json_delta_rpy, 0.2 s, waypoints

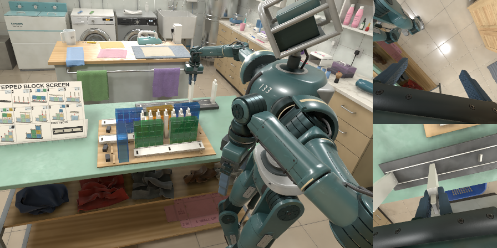R 299 -757 184, 4 -13 -99, 97 26 0, 15. L 238 302 373, 0 -1 -100, 57 82 -1, 110. Base. Camera 405 817 855, -5 -85 -53, -100 1 7

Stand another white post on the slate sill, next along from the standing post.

{"right": {"position": {"x": 1.4, "y": 0.0, "z": -6.0}, "grip": 0.00}, "left": {"position": {"x": -0.3, "y": -0.1, "z": -0.8}, "rotation": {"roll": 0.2, "pitch": 0.0, "yaw": 0.1}}, "base": {"forward": 0.0, "left": 0.1, "turn_left": 0.0}}
